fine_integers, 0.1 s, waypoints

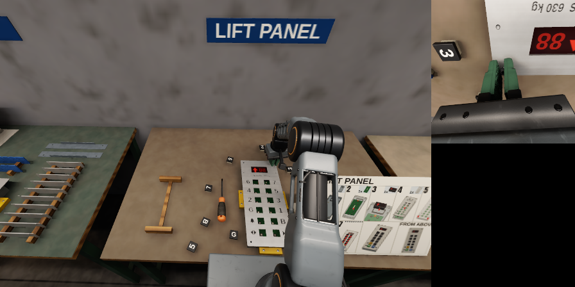R 597 -81 53, 0 -1 -100, -18 98 -1, 8. Base. Camera 20 170 758, 70 3 -72, 4 -100 0
59715,-8127,5294,-2773,31261,-161,783,0,0,0

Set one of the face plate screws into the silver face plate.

59751,-8153,5210,-9570,29873,-140,1483,-25,0,-1
